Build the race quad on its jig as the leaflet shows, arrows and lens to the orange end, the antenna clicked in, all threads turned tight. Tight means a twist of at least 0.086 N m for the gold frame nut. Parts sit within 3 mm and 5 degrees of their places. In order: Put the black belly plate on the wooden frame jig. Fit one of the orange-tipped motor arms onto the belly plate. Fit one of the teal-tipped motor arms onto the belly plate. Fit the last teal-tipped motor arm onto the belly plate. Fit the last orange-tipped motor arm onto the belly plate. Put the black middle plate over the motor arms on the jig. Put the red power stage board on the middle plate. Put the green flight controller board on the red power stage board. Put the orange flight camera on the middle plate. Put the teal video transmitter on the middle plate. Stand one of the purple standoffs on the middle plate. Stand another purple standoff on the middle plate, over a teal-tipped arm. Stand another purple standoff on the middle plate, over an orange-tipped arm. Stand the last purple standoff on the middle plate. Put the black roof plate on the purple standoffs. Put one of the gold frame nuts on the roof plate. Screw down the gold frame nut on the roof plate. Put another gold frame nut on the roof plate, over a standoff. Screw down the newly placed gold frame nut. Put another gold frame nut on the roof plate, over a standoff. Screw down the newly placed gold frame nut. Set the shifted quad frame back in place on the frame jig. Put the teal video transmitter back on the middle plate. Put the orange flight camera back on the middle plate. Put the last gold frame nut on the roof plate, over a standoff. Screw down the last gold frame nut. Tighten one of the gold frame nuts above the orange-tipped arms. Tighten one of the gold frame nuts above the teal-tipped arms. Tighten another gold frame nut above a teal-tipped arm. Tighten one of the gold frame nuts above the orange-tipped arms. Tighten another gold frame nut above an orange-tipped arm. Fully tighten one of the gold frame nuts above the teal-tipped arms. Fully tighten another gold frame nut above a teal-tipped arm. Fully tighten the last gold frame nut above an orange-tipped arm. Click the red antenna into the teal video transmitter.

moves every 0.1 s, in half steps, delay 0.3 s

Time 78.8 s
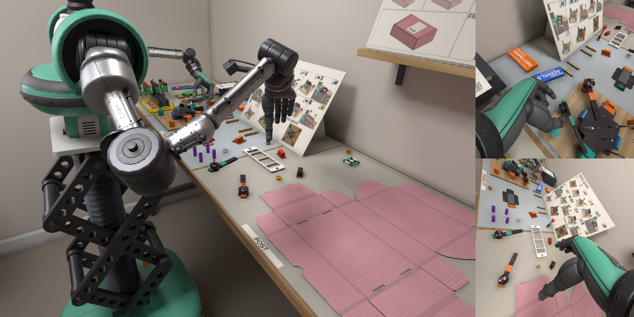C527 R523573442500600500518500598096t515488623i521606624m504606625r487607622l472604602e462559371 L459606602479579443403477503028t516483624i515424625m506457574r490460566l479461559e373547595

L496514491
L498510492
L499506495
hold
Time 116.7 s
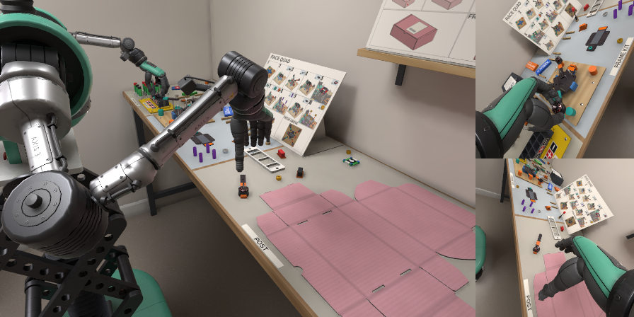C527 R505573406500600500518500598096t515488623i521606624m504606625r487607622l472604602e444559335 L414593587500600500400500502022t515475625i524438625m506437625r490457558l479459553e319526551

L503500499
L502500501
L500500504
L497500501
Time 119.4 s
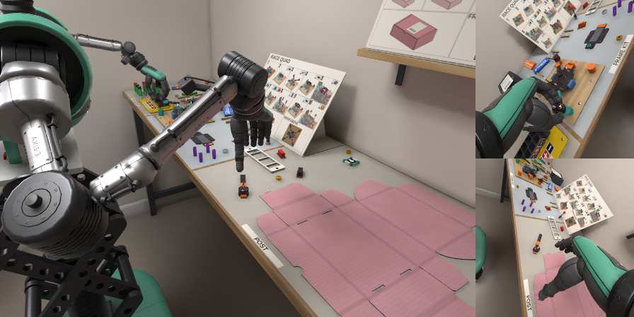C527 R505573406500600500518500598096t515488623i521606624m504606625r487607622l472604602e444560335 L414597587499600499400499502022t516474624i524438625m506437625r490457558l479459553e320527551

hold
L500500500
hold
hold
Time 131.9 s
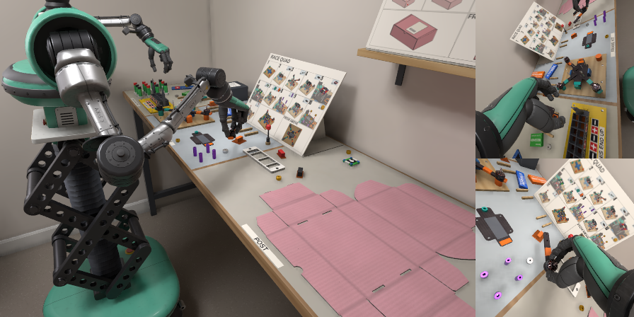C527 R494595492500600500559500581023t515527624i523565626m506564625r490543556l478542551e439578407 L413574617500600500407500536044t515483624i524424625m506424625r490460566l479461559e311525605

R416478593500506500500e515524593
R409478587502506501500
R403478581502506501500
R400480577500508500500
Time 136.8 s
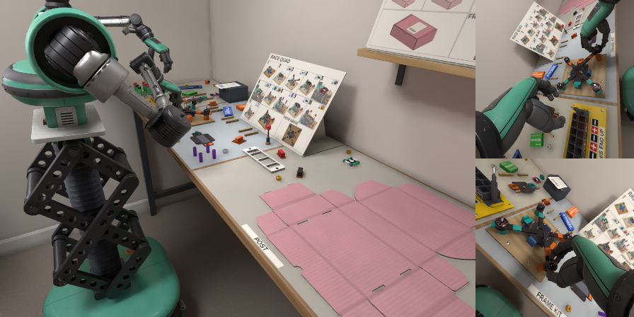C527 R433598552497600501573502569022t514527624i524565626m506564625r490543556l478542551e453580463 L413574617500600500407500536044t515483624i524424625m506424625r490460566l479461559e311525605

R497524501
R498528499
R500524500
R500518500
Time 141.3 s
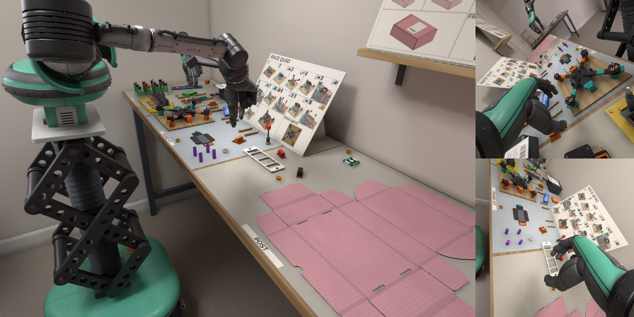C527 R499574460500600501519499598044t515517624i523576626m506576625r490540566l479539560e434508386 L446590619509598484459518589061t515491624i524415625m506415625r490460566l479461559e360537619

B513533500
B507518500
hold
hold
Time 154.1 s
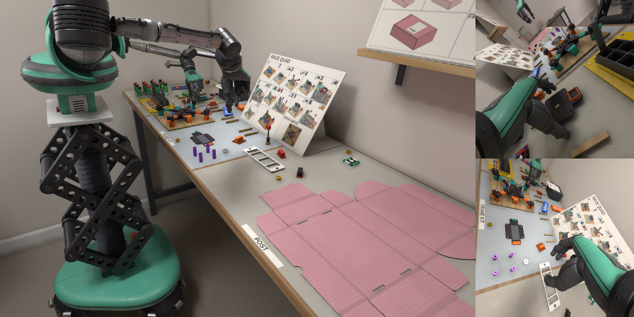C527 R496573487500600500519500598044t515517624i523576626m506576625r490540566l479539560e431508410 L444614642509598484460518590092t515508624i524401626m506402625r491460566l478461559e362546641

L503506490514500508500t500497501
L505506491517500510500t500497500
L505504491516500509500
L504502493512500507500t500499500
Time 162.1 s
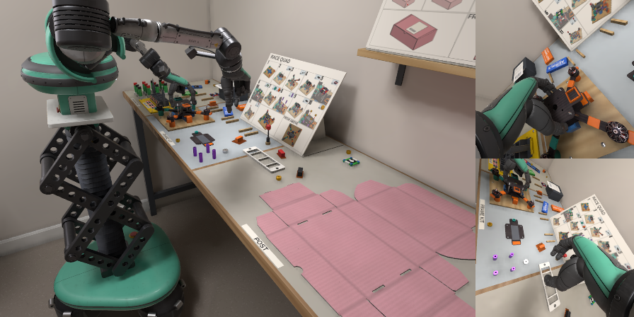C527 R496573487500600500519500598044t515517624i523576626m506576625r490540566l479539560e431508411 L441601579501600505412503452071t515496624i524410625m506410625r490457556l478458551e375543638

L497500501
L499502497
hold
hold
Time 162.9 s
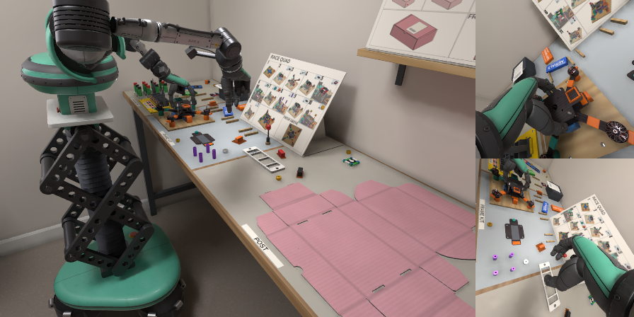C527 R496573487500600500519500598044t515517624i523576626m506576625r490540566l479539560e431508411 L441601579501600505412503452071t515496624i524410625m506410625r490457556l478458551e375543637

L499504502
L501512503
L501518503e500500500
L500522500
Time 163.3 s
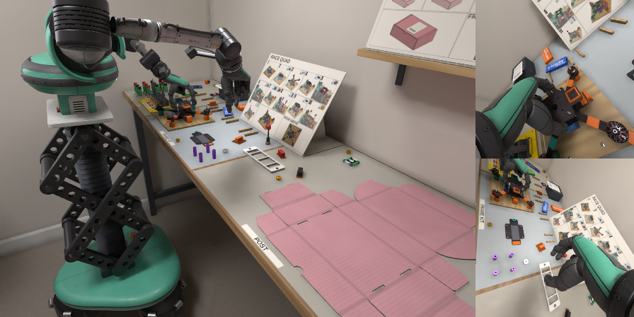C527 R496573487500600500519500598044t515517624i523576626m506576625r490540566l479539560e431508411 L441602579501600505412503452071t515496624i524410625m506410625r490457556l478458551e375543637

L500518500
L500514500
hold
hold
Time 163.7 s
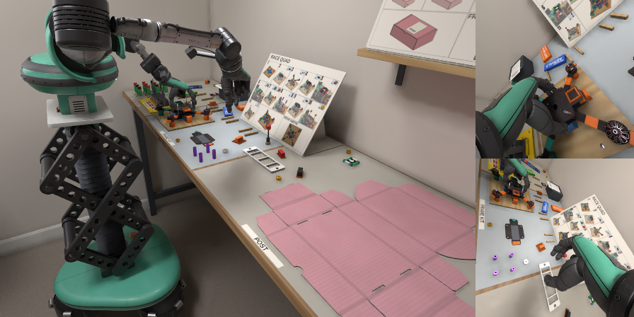C527 R496573487500600500519500598044t515517624i523576626m506576625r490540566l479539560e431508410 L441606579501600505412503452071t515496624i524410625m506410625r490457556l478458551e375544637

hold
Lt501493501i499503501m500504500
L498500499t501500500i500500501m500501500
L498498499t500501500i500499500m500499500
Lt500501500i500499500m500498500
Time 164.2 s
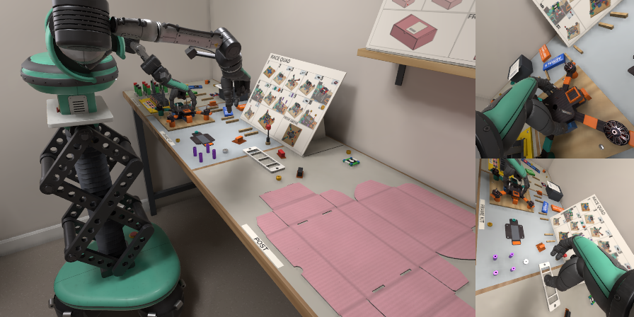C527 R496573487500600500519500598044t515517624i523576626m506576625r490540566l479539560e431508410 L442607579501600505412503452071t515496624i524410625m506410625r490457556l478458551e375545637

Lt500502500i500498499m500498500
Lt500502500i500497500m500497500
Lt500507500i500493500m500493500r500502504l500501503
Li500495500m500495500r500501504
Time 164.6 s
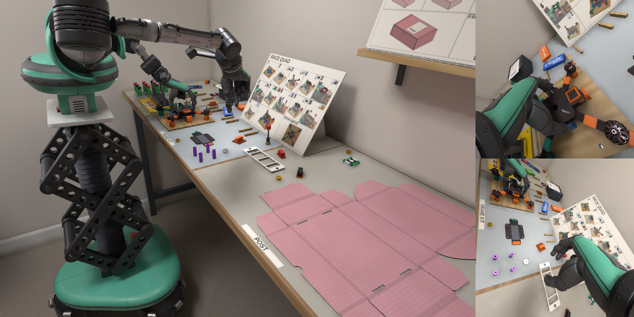C527 R496573487500600500519500598044t515517624i523576626m506576625r490540566l479539560e431508410 L441607579501600505412503452075t515498624i524408626m507408625r490457556l478458551e375545637

Lt500504500r500502507l501502506
Ll500501503
Lr500501505l500500503
Lr500500502l500500502
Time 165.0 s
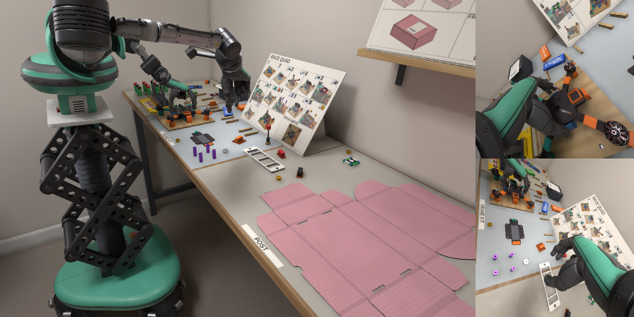C527 R496573487500600500519500598044t515517624i523576626m506576625r490540566l479539560e431508410 L441606579501600505412503452088t515505624i524402625m507402625r490458559l478459554e375545637

Lr500500502
L500498500
L500490500l501500501
L499474502
L499450502
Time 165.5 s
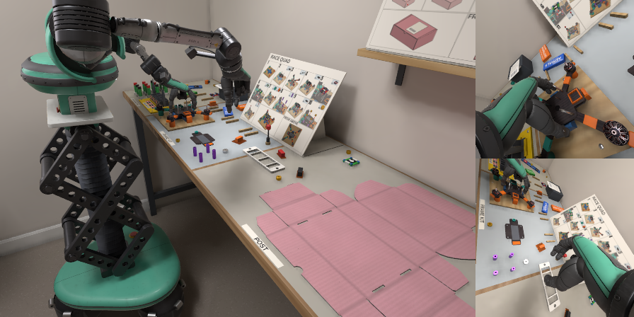C527 R496573487500600500519500598044t515517624i523576626m506576625r490540566l479539560e431508410 L441606579501600505412503452088t515505624i524402625m507402625r490460565l478460558e375545637

L500432504l500501501
L506428531e480458516
L510440565501498503500
L514470597503494504500
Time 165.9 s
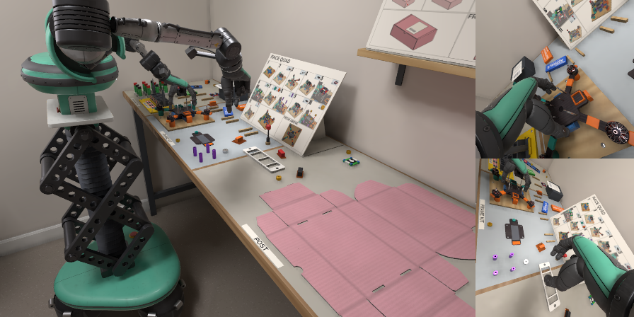C527 R496573487500600500519500598044t515517624i523576626m506576625r490540566l479539560e431508410 L441601579501600505412503452088t515505624i524402625m507402625r490460566l479460559e375543638

L518502620504492505500
L519516630504494505500
L519520630505494503500e444488510
L520518628505492503500
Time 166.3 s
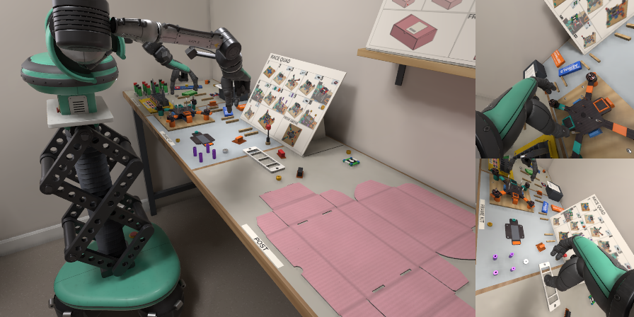C527 R496573487500600500519500598044t515517624i523576626m506576625r490540566l479539560e431508410 L443589591499600506413502450088t515505624i524402625m507402625r490460566l479461560e367535642

L520516628505492503500
L520518628505492503500
L522518629503494502500
L529516628503494502500
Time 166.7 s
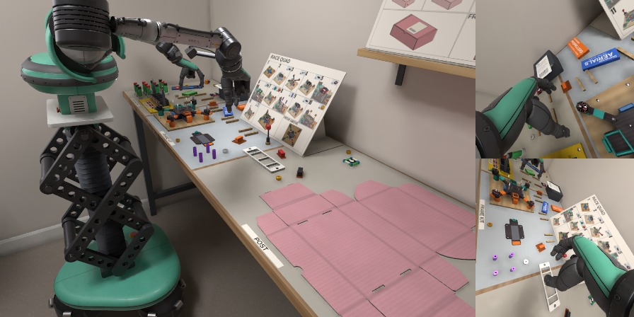C527 R496573487500600500519500598044t515517624i523576626m506576625r490540566l479539560e431508410 L447593619496600509416501446088t515505624i524402625m507402625r490460566l479461560e355533644

L539516623503494502500e531498497
L560512607503494502500
L578510587
L570528555
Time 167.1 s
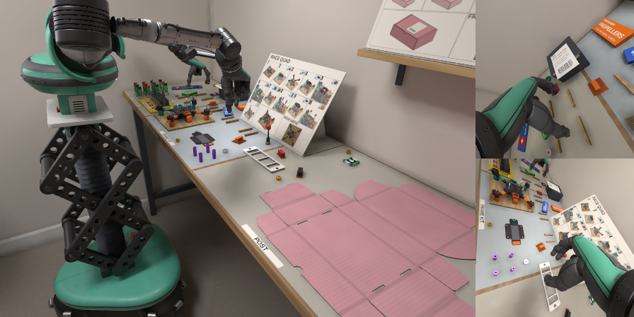C527 R496573487500600500519500598044t515517624i523576626m506576625r490540566l479539560e431508410 L452597647492599511418500442088t515505624i524402625m507402625r490460566l479461560e353534644

L549546527503500499500
L525544509
L509532500
L500516496
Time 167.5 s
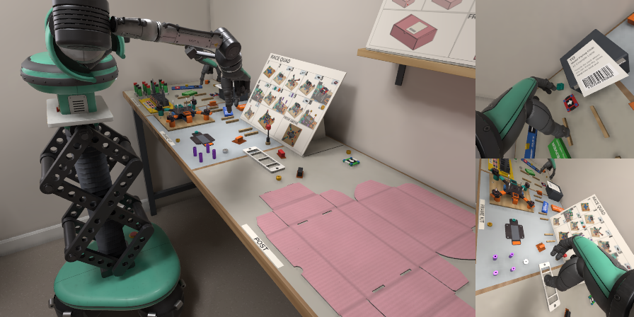C527 R496573487500600500519500598044t515517624i523576626m506576625r490540566l479539560e431508410 L465601667491599512420499440088t515505624i524402625m507402625r490460566l479461560e366535642

hold
L501500498
hold
hold
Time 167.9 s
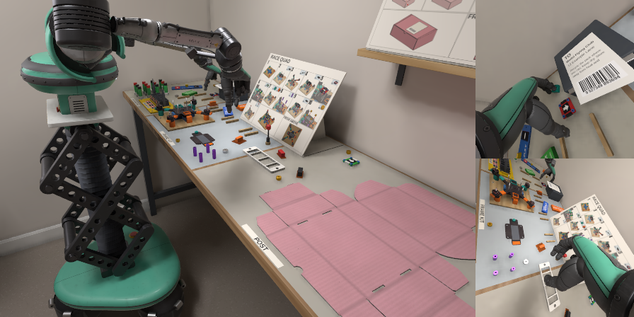C527 R496573487500600500519500598044t515517624i523576626m506576625r490540566l479539560e431508410 L468608668491599513420500440088t515505624i524402625m507402625r490460566l479461560e371539640

Li499499500m499506499
Lt500503500i496496500m498528492
Lt500505499i493494499m499548472
Lt500506499i493495499m501543456
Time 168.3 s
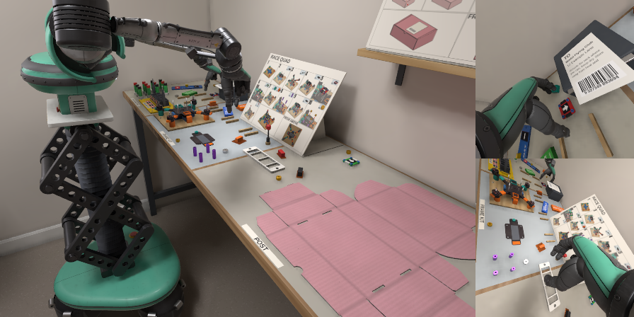C527 R496573487500600500519500598044t515517624i523576626m506576625r490540566l479539560e431508410 L468608668491599513420500440088t515505624i524402625m507402625r490460566l479461560e371539640

Lm502523461
Lm501506482
Lm500502493
Lm500500496
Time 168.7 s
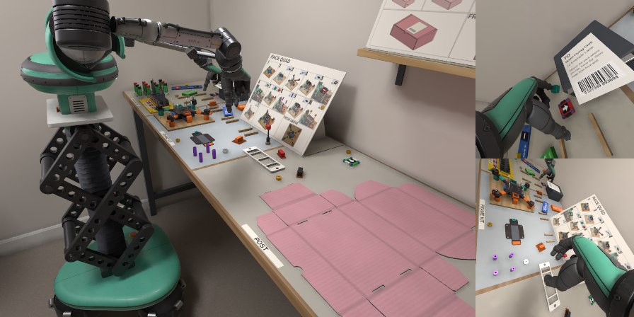C527 R496573487500600500519500598044t515517624i523576626m506576625r490540566l479539560e431508410 L468608668491599513420500440072t515511623i516395624m506454588r490460566l479461560e371539640

Lt500498501i499503501
Lt500492501i499508501
Lt500488501i500512500
Lt500487501i500511500
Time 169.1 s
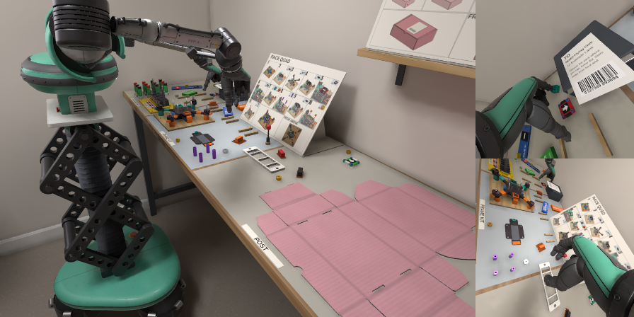C527 R496573487500600500519500598044t515517624i523576626m506576625r490540566l479539560e431508410 L468608668491599513420500440071t515512623i516397625m506456575r490460566l479461560e371539640

Li500510500
Li500510500
Lt500497498i500504500
Lt500492499i500504500
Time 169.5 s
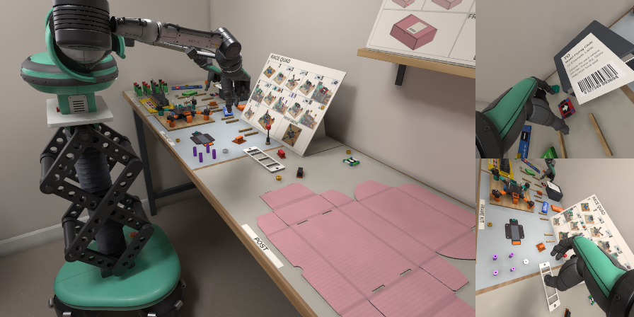C527 R496573487500600500519500598044t515517624i523576626m506576625r490540566l479539560e431508410 L468608668491599513420500440050t515498627i515410625m506456574r490460566l479461560e371539640

Lt500501500i500502500
Lt500497500i500508499m500500499r500500499l500500499
Li500501500m500501500r500500501l501500500
Lt500496500r500500501
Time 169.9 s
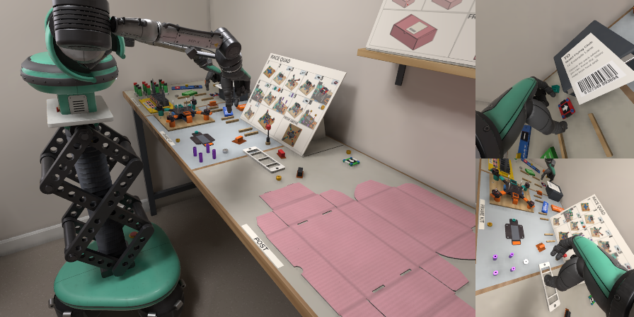C527 R496573487500600500519500598044t515517624i523576626m506576625r490540566l479539560e431508410 L468608668491599513420500440040t515492624i515418626m506456574r490460566l479461560e371539640

Lt500496500m500500501l500500501
Li500503500r500500499l500499500
Lt500494500i500508499m500500498r500500497l500499498
Lt500499500i500501500m500500499r500500499l500500499
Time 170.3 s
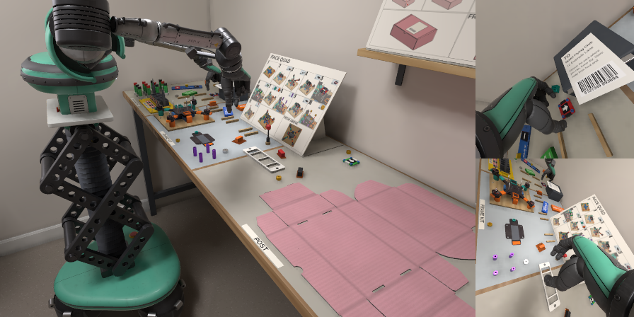C527 R496573487500600500519500598044t515517624i523576626m506576625r490540566l479539560e431508410 L468608668491599513420500440037t515490624i515420626m506457574r490460567l479461560e371539640

Li500496500m500500501r500500501l500501501
Lt500501500m500500501
Ll500500501
L500502500
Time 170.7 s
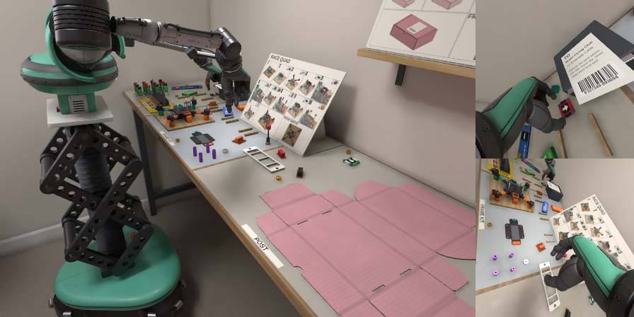C527 R496573487500600500519500598044t515517624i523576626m506576625r490540566l479539560e431508410 L468608668491599513420500440031t515486625i515424625m506457573r490460565l479461559e371539640

L501508498
L501518498
L501524498
L500528500
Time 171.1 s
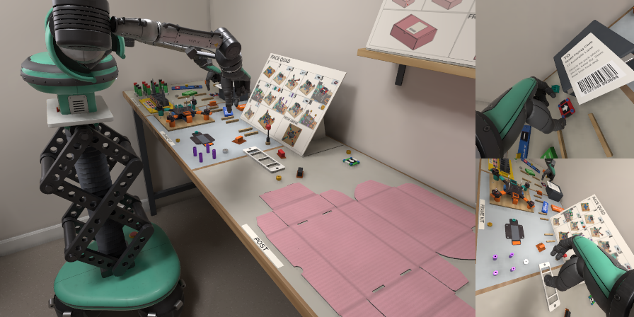C527 R496573487500600500519500598044t515517624i523576626m506576625r490540566l479539560e431508410 L468608668491599513420500440034t515487625i515420625m506457574r490460566l478461560e371539640

L500524500
L500520500e505502498
L500510500
hold
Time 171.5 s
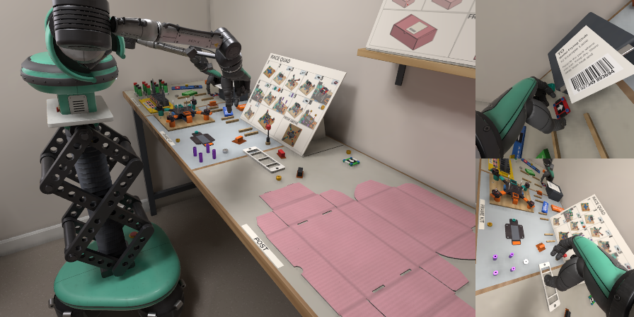C527 R496573487500600500519500598044t515517624i523576626m506576625r490540566l479539560e431508410 L468614668491599513420500440034t515487625i515420625m506457574r490460566l478461560e372541639

hold
hold
L498502499
hold
L500502500
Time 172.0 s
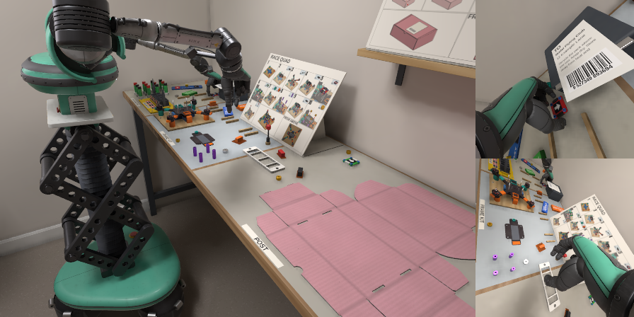C527 R496573487500600500519500598044t515517624i523576626m506576625r490540566l479539560e431508411 L468616668491599513420500440034t515487625i515420625m506457574r490460566l478461560e372541639

hold
hold
L500502500
hold
hold
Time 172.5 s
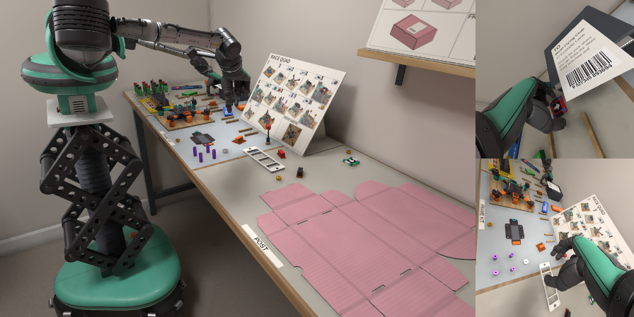C527 R496573487500600500519500598044t515517624i523576626m506576625r490540566l479539560e431508410 L468616668491599513420500440034t515487624i515420625m506457574r490460566l478461560e373541639

Lt500494500i500505500
hold
Li500505500
Lt501495500i500505500
Li500505500
Lt501495500i500505500
L499504502t501499500i500501500
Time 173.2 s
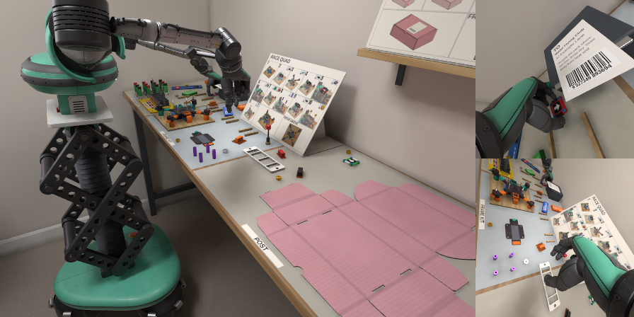C527 R496573487500600500519500598044t515517624i523576626m506576625r490540566l479539560e431508410 L468616668491599513420500440028t514484625i515424625m506457574r490460566l478461560e373542639

Lt501495499i501504499r500500499l500500499
Lt501490498i501509498m500500497r500500497l501500497
Lt501489498i501510498
Lt501489498m500500497r500500497l501499497
Lm500500497r500500497l501500497
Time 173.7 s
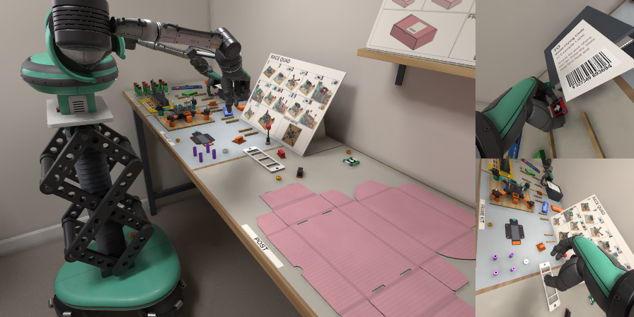C527 R496573487500600500519500598044t515517624i523576626m506576625r490540566l479539560e431508410 L468616668491599513420500440025t515482625i515427625m506457574r490460566l478461560e373542639

Lm500500497r500500497l501500498
Lm500500497r500500497l500500498
hold
L500498500m500500497r500499497l500500498
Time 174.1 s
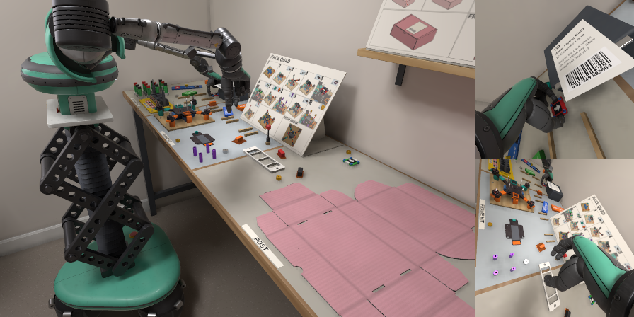C527 R496573487500600500519500598044t515517624i523576626m506576625r490540566l479539560e431508410 L468616668491599513420500440024t515481624i515428625m506457570r490460562l479460556e373542639

L500488500
L496470500m500500497l500499498
L485450494m500499498r499499498
L464448478t501491499i501508499
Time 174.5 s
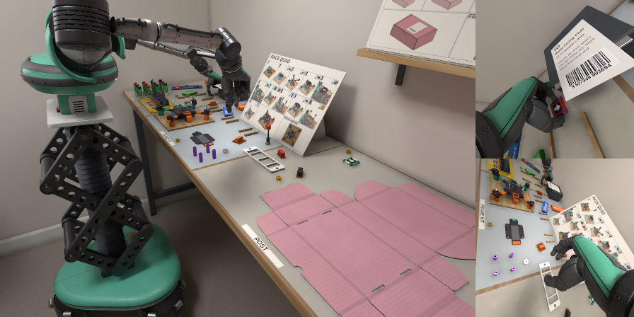C527 R496573487500600500519500598044t515517624i523576626m506576625r490540566l479539560e431508410 L468616668491599513420500440024t515481624i515428625m506457566r491460558l479461553e372542639

L436464455t501492499i501507499m500499499r499498499l500499499
L425476429499502502500i501508499e428480517
L436478405499504502500t501491499i501510498
L457476389499504502500t501490499
